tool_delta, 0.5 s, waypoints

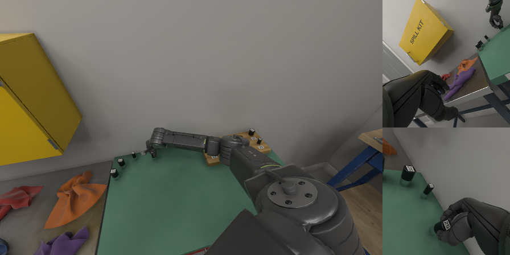R -197 591 495, 0 100 0, -61 0 79, 19, tips 13 23 104, 20 53 105, 6 55 105, -9 34 49, -18 33 45. L -335 562 -89, -32 87 38, 56 50 -67, 39, tips 13 -14 105, 18 -66 105, 3 -65 105, -11 -65 102, -23 -67 92. Base. Head -40 40. Camera 1462, 0 64 77, 100 0 0

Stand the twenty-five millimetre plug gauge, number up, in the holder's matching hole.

R496497460500500500486t502515496i498491498m499494497r500502498l500500499 L501500499500500500499t500500500i500500500m500500500r500500500l500500500 B500500500
